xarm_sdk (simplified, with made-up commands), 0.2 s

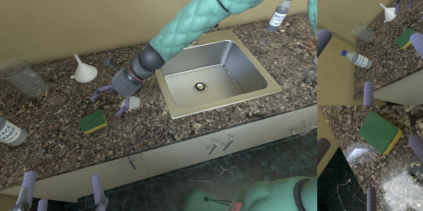R 699 -137 1032, 52 56 -65, 52 -81 -28, 102. L 528 104 1224, 76 -63 -17, -64 -68 -35, 102. Camera 355 55 1524, 29 -46 -84, -87 -50 -3
right.set_servo_cartesian([699.0, -137.1, 1031.7, -156.4, -45.2, 15.3])
right.set_gripper_position(849)
left.set_servo_cartesian([528.3, 104.1, 1224.1, -115.5, -66.9, -105.8])
left.set_gripper_position(850)

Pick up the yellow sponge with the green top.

right.set_servo_cartesian([751.8, -109.5, 1021.8, -151.2, -42.6, 14.9])
right.set_gripper_position(850)
left.set_servo_cartesian([528.3, 104.0, 1224.1, -115.3, -66.9, -106.1])
